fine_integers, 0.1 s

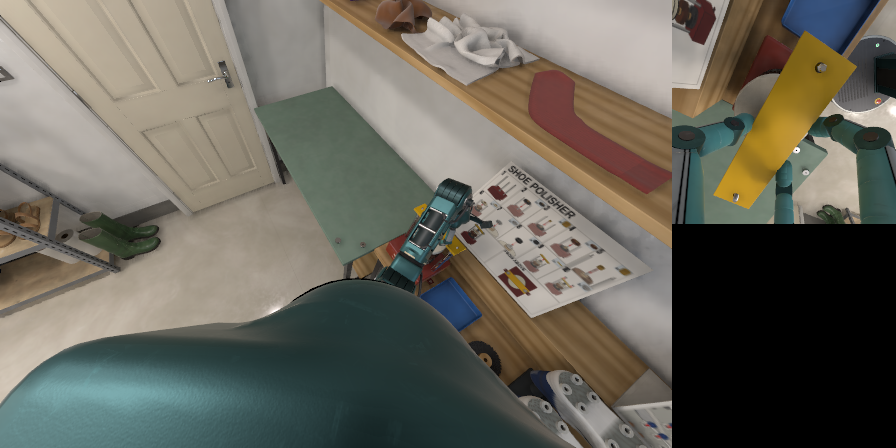R 534 -205 282, 0 0 -100, -70 72 0, 57, tips 0 -42 152, 30 17 150, -29 17 150. Camera 95 18 929, 49 14 -86, 27 -96 0
53360,-20514,28232,11794,-29098,-5,5661,0,-4203,15203,2964,1711,15046,-2907,1678,15017

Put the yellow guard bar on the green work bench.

53351,-20107,30923,12174,-28941,-5,4097,0,-1964,14601,1464,711,14546,-1507,778,14617
